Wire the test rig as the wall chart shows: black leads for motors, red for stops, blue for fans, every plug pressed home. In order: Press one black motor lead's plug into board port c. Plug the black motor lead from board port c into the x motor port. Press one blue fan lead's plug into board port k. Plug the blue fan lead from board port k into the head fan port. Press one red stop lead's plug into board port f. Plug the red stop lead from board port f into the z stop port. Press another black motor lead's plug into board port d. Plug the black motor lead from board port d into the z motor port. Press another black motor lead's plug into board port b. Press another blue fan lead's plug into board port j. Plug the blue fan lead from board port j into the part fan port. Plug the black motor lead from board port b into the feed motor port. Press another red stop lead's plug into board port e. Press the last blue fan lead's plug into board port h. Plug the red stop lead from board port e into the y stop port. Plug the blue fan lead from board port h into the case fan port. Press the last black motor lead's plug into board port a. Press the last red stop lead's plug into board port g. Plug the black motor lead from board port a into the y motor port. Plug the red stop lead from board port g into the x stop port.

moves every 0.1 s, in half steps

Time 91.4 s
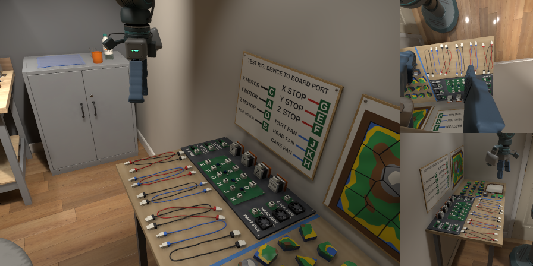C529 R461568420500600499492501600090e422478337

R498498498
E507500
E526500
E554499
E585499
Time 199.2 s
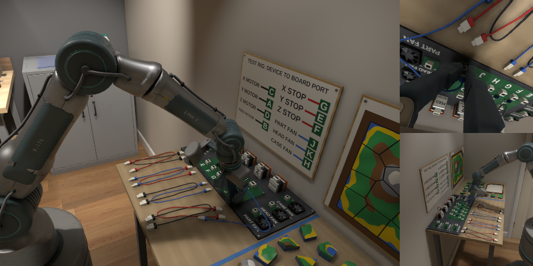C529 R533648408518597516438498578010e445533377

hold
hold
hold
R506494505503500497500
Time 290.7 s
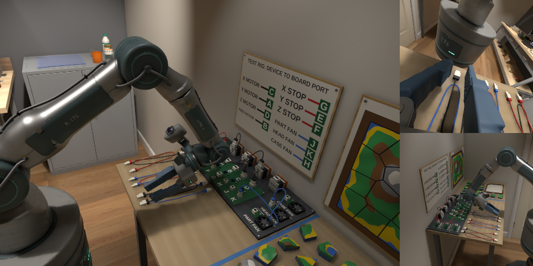C529 R462643406416543467456483588029e465538401

R491518495
R493512496
hold
hold
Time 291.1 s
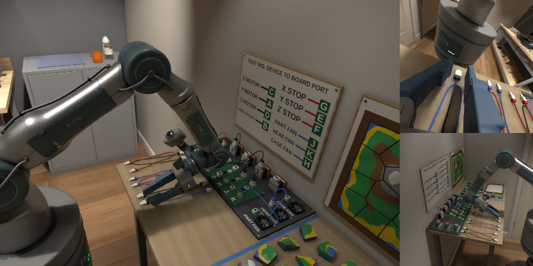C529 R461645406415541466457483588029e467541402

hold
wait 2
R497502497501500498492
R495504494503500497500
R494506494506498495500
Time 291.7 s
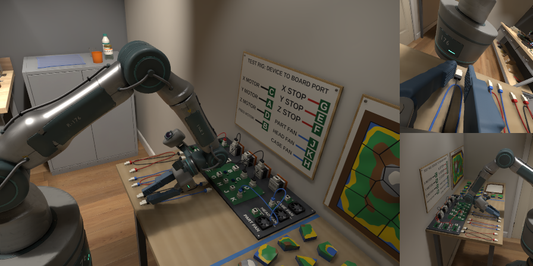C529 R461646406416543467456483588022e467540402

R494508494
R494508494
R494508494
R493508496
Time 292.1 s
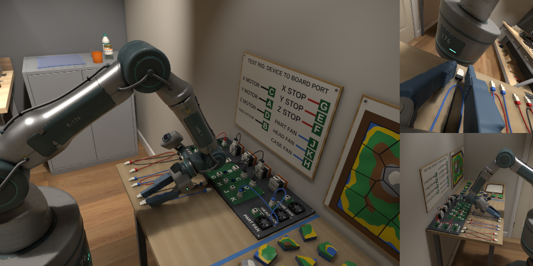C529 R460648405417544467455482588021e467540401

R493508496
R493506496
R495504496
R495504496
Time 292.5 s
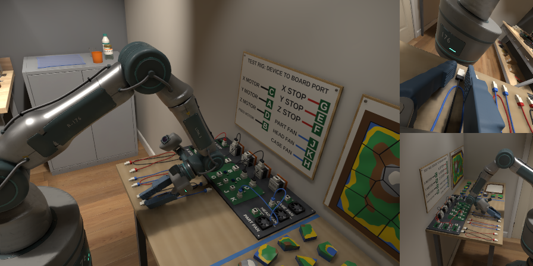C529 R459650404417544467455482588021e467541402

R495506496
R498498499
hold
hold
hold
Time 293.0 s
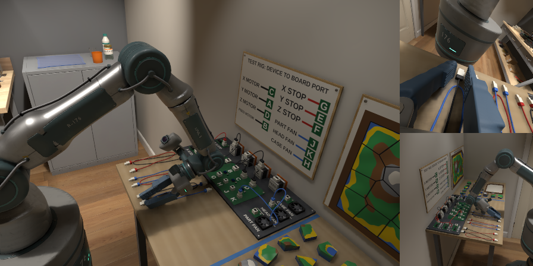C529 R459650404417544467455482588021e467541402

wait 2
R499498497500500500479
hold
R499500497
hold
